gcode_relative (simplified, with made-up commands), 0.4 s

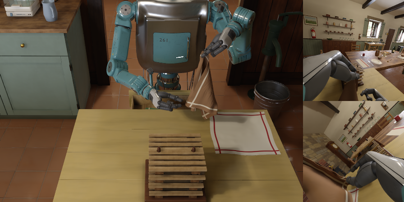R 662 3 972, 21 98 0, 98 -21 0, 8, tips 15 31 124, 15 64 124, 7 44 73. L 637 89 1186, 11 -76 -64, -98 1 -17, 0, tips 14 -39 126, 16 -52 126, 7 -45 63. Base. Camera 1661 -116 1779, -78 0 -62, 0 100 0

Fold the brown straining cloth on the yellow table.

T1 G91 G1 X4.2 Y22.2 Z0.9 A0.0 B0.0 C0.0 S9.6
T1 M100 (thumb) -0.6 -0.3 -0.5
T1 M100 (index) 0.2 -3.6 -0.1
T1 M100 (middle) 0.0 -0.1 -0.4
